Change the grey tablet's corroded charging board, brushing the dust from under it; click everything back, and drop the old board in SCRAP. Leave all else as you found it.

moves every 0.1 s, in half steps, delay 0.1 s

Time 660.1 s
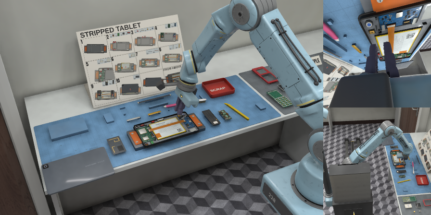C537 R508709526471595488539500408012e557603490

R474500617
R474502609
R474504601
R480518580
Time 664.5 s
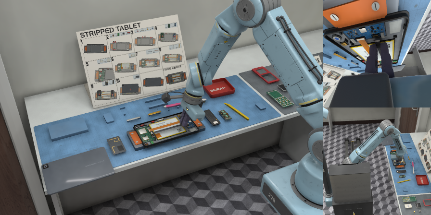C537 R514714508471595489538501408007e560596485

hold
R499506502500498500500
R501510503
R501508503
R500504500
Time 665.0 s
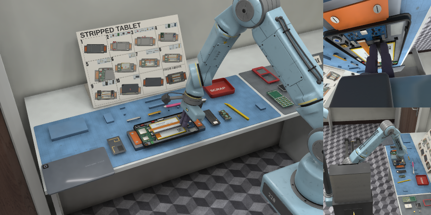C537 R514715509471595488539500408007e560597486

R500510500
R500516500
hold
hold
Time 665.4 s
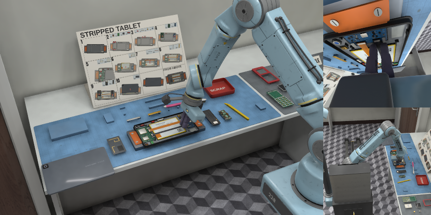C537 R514716509471595488539501408007e560597487

R500506500
R500500500
R500498500
hold
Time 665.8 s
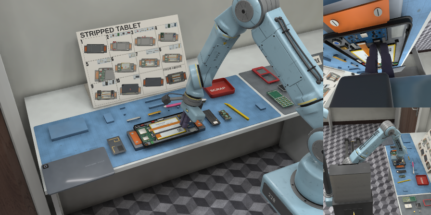C537 R514716508471595488539500408007e560597487

hold
hold
R500500500500500500506
hold
hold
